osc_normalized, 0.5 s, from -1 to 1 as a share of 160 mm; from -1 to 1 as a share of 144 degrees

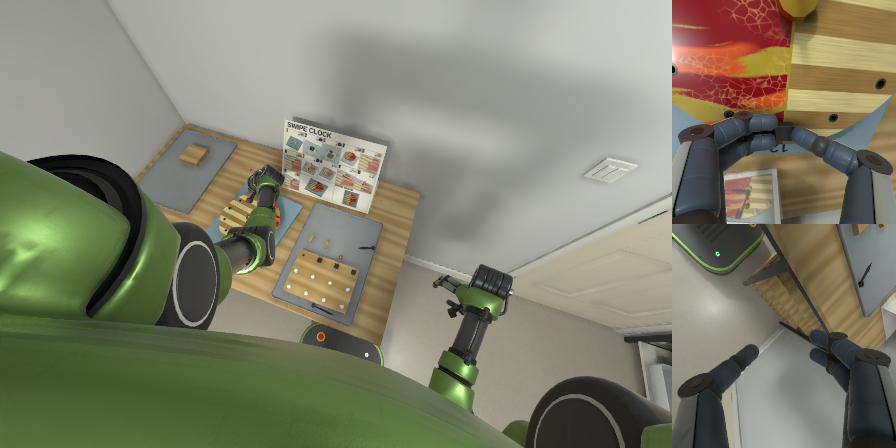R 384 -253 978, 24 35 -91, 52 74 43, 56, tips 0 -37 145, 12 36 147, -12 36 147. L 548 515 897, 3 11 -99, 16 98 11, 13, tips 0 16 128, 12 -15 130, -12 -14 130. Base. Camera 92 21 1828, 43 16 -89, 34 -94 0

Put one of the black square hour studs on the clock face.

[0.002, 0.002, 0.000, 0.000, 0.000, 0.000, 0.12, 0.000, 0.000, 0.000, 0.000, 0.000, 0.000, 0.000, 0.000, 0.000, 0.003, 0.003, 0.035, 0.000, 0.000, 0.000, 1.00, 0.000, 0.000, 0.000, 0.000, 0.007, -0.006, 0.000, 0.007, -0.007, 0.000, 0.000, 0.000]
